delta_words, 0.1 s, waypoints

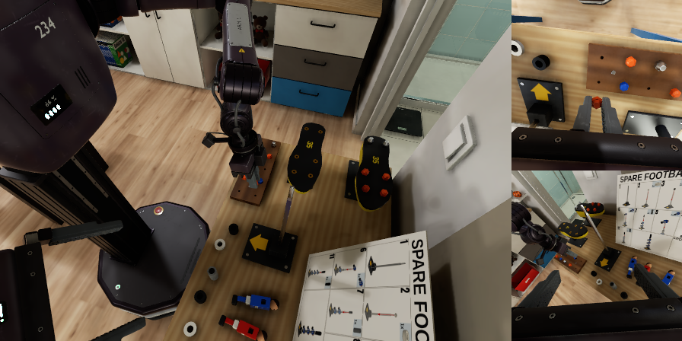R -165 334 85, 68 56 48, 36 33 -88, 110. L -2 581 389, 18 98 -12, 29 6 96, 14. Base. Camera 669, 0 81 59, 100 0 0

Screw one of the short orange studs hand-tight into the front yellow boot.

R down 1 tipaway 0 L right 11 up 61 tipnear 1 tipright 2 close 5 B500500500
